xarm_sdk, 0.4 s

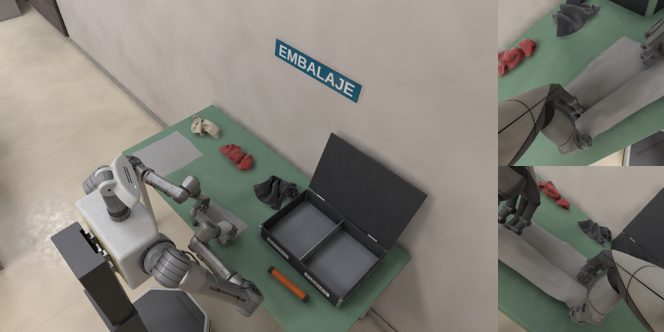R 453 -49 31, 3 0 -100, 100 6 3, 55, tips 13 15 134, 25 86 135, 6 87 135, -12 88 131. L 448 143 33, -42 -2 -91, -91 -5 42, 31, tips 14 -24 135, 25 -70 136, 6 -72 137, -11 -63 131. Base. Camera -128 -791 1603, 47 47 -75, 73 -69 2
right.set_servo_cartesian([453.1, -49.3, 31.2, 178.4, 0.0, 93.2])
right.set_gripper_position(453)
right.move_thumb(12.7, 15.0, 134.0)
right.move_index(24.9, 86.1, 135.0)
right.move_middle(6.3, 86.8, 135.2)
right.move_ring(-11.7, 87.5, 130.9)
left.set_servo_cartesian([447.7, 143.5, 33.4, 155.3, 0.1, -86.9])
left.set_gripper_position(255)
left.move_thumb(14.1, -24.0, 134.8)
left.move_index(25.0, -70.5, 135.9)
left.move_middle(6.2, -72.3, 136.8)
left.move_ring(-11.3, -62.6, 131.5)
base.move(0.0, 0.0, 0.0)

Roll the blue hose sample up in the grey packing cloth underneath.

right.set_servo_cartesian([453.7, -48.3, 28.7, 170.0, -0.3, 93.3])
right.set_gripper_position(455)
right.move_thumb(12.4, 14.8, 133.9)
right.move_index(24.9, 86.3, 135.0)
right.move_middle(6.7, 87.2, 135.3)
right.move_ring(-11.7, 87.7, 131.0)
left.set_servo_cartesian([450.9, 143.2, 33.4, 146.1, 0.1, -86.9])
left.set_gripper_position(134)
left.move_thumb(16.1, -39.0, 131.8)
left.move_index(23.9, -61.3, 134.1)
left.move_middle(6.3, -64.2, 134.8)
left.move_ring(-11.4, -62.3, 131.4)
base.move(-0.1, 0.0, 0.0)
